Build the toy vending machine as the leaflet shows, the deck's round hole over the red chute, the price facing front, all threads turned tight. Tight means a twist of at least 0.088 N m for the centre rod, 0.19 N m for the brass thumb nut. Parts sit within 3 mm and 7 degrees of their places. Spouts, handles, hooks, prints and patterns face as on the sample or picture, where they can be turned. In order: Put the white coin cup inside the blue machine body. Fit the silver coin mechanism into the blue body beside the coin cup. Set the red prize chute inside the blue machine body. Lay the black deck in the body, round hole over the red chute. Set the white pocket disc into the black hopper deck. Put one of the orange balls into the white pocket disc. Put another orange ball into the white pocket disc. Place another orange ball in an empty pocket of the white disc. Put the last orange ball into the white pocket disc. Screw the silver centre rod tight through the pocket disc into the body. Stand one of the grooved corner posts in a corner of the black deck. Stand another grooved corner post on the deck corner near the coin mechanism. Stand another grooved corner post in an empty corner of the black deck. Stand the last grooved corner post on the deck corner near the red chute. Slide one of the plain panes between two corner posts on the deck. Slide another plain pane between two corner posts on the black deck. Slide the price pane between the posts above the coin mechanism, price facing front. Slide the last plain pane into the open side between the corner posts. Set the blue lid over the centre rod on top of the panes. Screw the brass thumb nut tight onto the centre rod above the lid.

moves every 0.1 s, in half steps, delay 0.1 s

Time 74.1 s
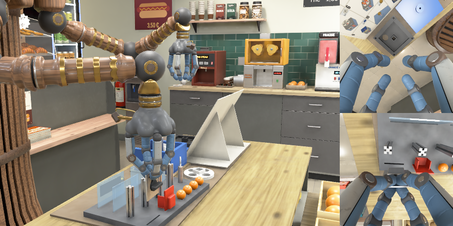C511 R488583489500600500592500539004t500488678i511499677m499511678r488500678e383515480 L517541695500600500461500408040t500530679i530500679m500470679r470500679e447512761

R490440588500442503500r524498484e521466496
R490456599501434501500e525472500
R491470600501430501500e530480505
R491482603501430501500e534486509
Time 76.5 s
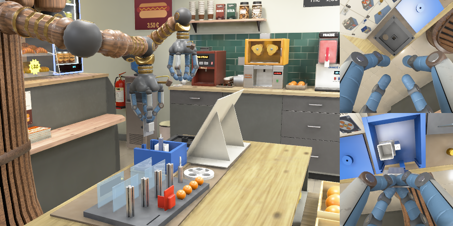C511 R479577616503600497404503472004t500488677i511499677m499511678r488500678e438498521 L517541695500600500461500408041t500530679i530500679m500470679r470500679e447512761

R494524520501484499500
R496520504
R497510497
R497502497
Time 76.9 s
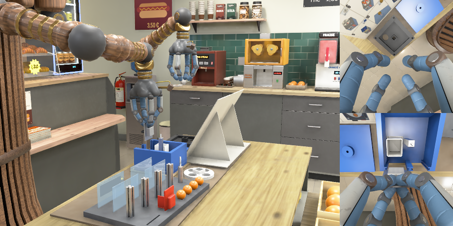C511 R478582619504600498406503465004t500488678i512499677m499511678r488500678e439501523 L517541695500600500461500408041t500530679i530500679m500470679r470500679e447512761

hold
hold
hold
hold
hold
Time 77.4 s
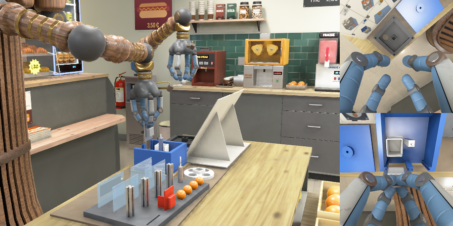C511 R478582619504600498406503465004t500488678i512499677m499511678r488500678e439501523 L517541695500600500462500408041t500530679i530500679m500470679r470500679e447512761

R497498494
hold
Rt499516490r524494483
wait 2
R497502497501500504500
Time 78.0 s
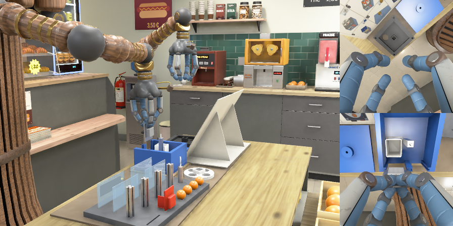C511 R478582618504600498406503465004t500488678i512499677m499511678r488500678e439501522 L517541695500600500461500408041t500530679i530500679m500470679r470500679e447512761

R497506497501500507500
R499510499501500504500
R499512499
R497514497
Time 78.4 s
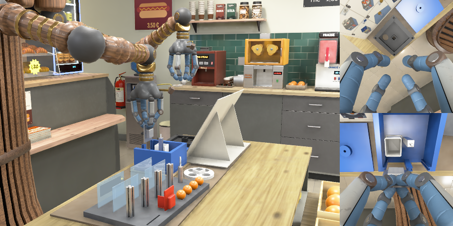C511 R478584618501600499406500465004t500488678i512499677m499511678r488500678e438503523 L517541695500600500461500408041t500530679i530500679m500470679r470500679e447512761

R497520497
R496530499
R496540499
R499546499t499516490i478506485m504476484r524493483e497520508
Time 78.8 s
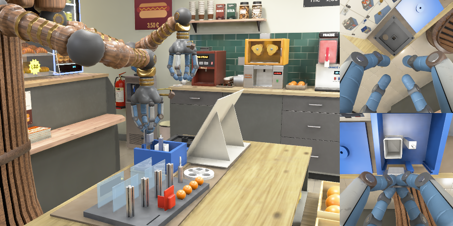C511 R478590618501600499406500465004t500488678i511499677m499511678r488500678e438507523 L517541695500600500461500408041t500530679i530500679m500470679r470500679e447512761

R499548499e497520508
R497540497e497520508
R497532497
R497520500
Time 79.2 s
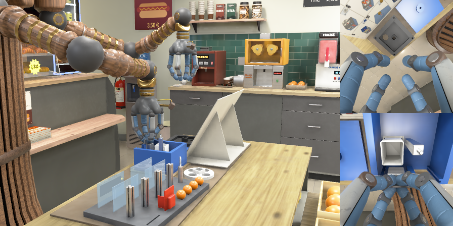C511 R478600618501600499406500465004t500488678i512499677m499511678r488500678e437511525 L517541695500600500461500408041t500530679i530500679m500470679r470500679e447512761

R497510500
R497504497
hold
hold
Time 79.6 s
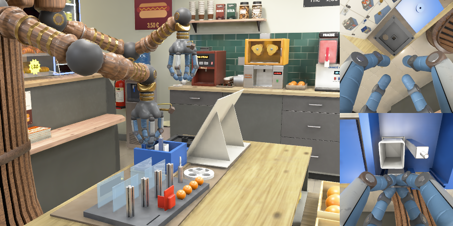C511 R478602618501600499406500465004t500488678i512499677m499511678r488500678e436512525 L517541695500600500461500408041t500530679i530500679m500470679r470500679e447512761

R499500499t499512493i483504490m503482489r519496488
Rt500504498i494502497m501494497r507498497
Rt500499500i501500500m500501500r499500500
Rt500499500m500501500r499500500
Rt500498499i502500499m500501499r498499499
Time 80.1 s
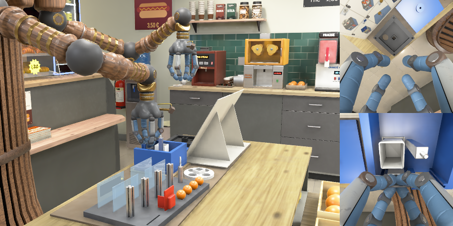C511 R478602618501600499406500465007t500486678i513499678m498513679r486501679e436511525 L517541695500600500461500408041t500530679i530500679m500470679r470500679e447512761

Rt500498499i502501499m501502499r498499499
Rt500494500i506501500m501507500r494499500
Rt500491501i509501501m502510500r492499500
Rm501509501r493500501
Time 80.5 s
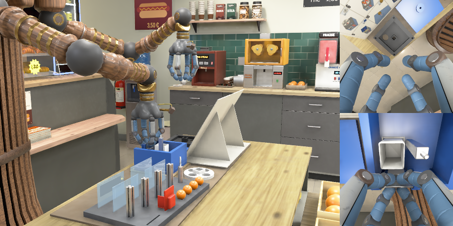C511 R478603618501600499406500465018t500481678i518499677m499518678r481500678e436512525 L517541695500600500461500408041t500530679i530500679m500470679r470500679e447512761

Rt500497501i504501501m501504501r496500501
R497496497t500499501r499500501
R497486497i500500501
R499472499
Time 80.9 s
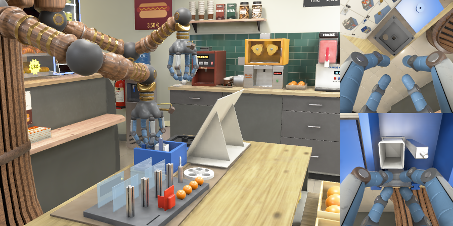C511 R478602618501600499406500465026t500477679i522500678m500523679r477500679e437511525 L517541695500600500461500408041t500530679i530500679m500470679r470500679e447512761

R499454499
R497442494500502500500t500501500
R500436477500508500500
R505436456500516500500
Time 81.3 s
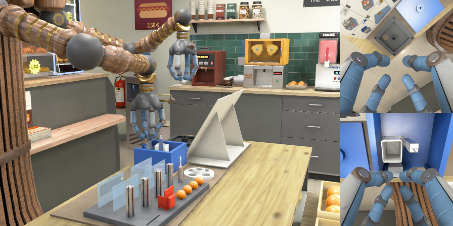C511 R479590616501600499405501468025t500478679i522500679m500523679r478500679e437506522 L517541695500600500461500408041t500530679i530500679m500470679r470500679e447512761

R510444429501528501500e478472452
R516456407501538501500e467474440
R517474391501544501500
R517488386500546500500
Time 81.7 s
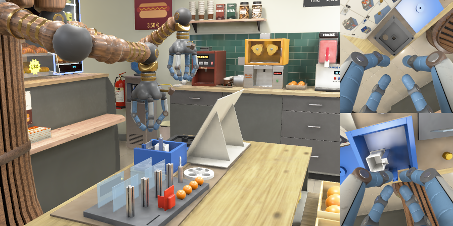C511 R482580597501600500400501494025t500478679i522500679m500523679r478500679e428501508 L517541695500600500461500408041t500530679i530500679m500470679r470500679e447512761

R519498384499548501500
R520504386499548501500
R520508386500546500500e451504455
R517510386500546500500e453502460
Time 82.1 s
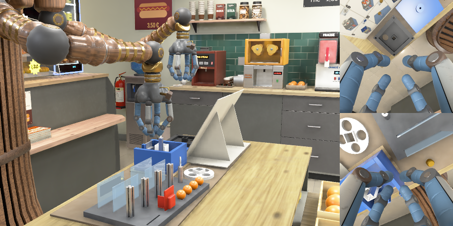C511 R487581572500600500405500531025t500478679i522500679m500523679r478500679e416502495 L517541695500600500461500408041t500530679i530500679m500470679r470500679e447512761

R519512384500546500500
R519512384499546499500
R519512387499548499500
R519512387500548500500e471504481
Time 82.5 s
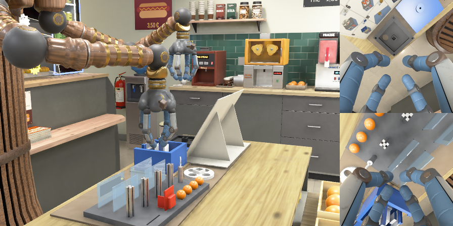C511 R491584546500600500422500563025t500478679i522500679m500523679r478500679e404505488 L517541695500600500461500408041t500530679i530500679m500470679r470500679e447512761

R519514387499546501500
R519514387497546500500
R519518387499546499500
R519524393499544499500e490510498
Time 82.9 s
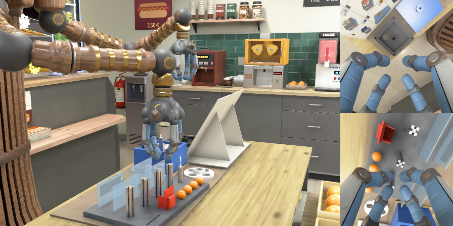C511 R496588520499600501450499586025t500478679i522500679m500523679r478500679e398506484 L517541695500600500461500408041t500530679i530500679m500470679r470500679e447512761

R514532408499538499500e497510503
R511536428499530499500
R508540453499520499500
R503540477497512497500
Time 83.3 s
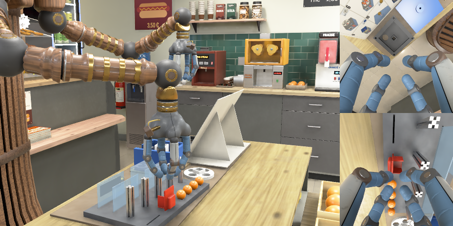C511 R499596503499600502472498596025t500478679i522500679m500522679r478500679e397510485 L517541695500600500461500408041t500530679i530500679m500470679r470500679e447512761

R502538493
R497532500
R497528503
R499522501
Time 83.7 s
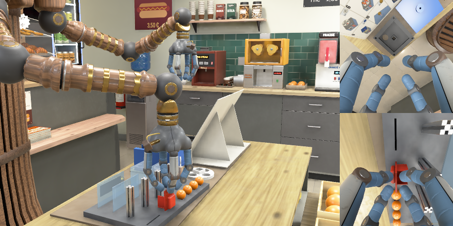C511 R499604502500600500474500597025t500478679i522500679m500522679r478500679e397514487 L517541695500600500461500408041t500530679i530500679m500470679r470500679e447512761

R499510501
hold
hold
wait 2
R499498504
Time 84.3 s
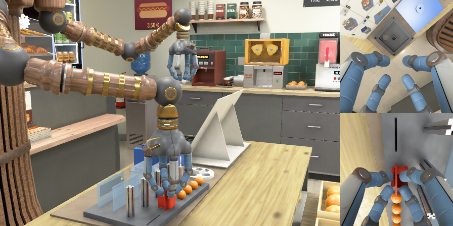C511 R499606502500600500474500597025t500478679i522500679m500522679r478500679e397515487 L517541695500600500461500408041t500530679i530500679m500470679r470500679e447512761

hold
R499496504
hold
hold
